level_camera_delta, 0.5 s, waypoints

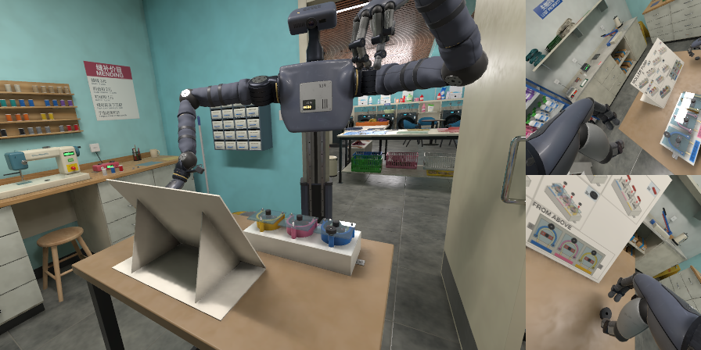R -368 356 865, 0 100 0, -63 0 -77, 38, tips 15 20 124, 24 73 125, 7 73 126, -10 40 66, -22 39 59. L 226 -87 534, 0 100 0, 87 0 50, 25, tips 15 -27 124, 24 -67 125, 6 -66 125, -10 -40 66, -21 -39 59. Base. Camera 415, -2 25 97, 100 7 0

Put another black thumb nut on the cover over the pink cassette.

R487503506500497500499t500500500i500500500m500500500r500500500l500500500 L501500499t500500500i500500500m500500500r500500499l500500500 B500500500
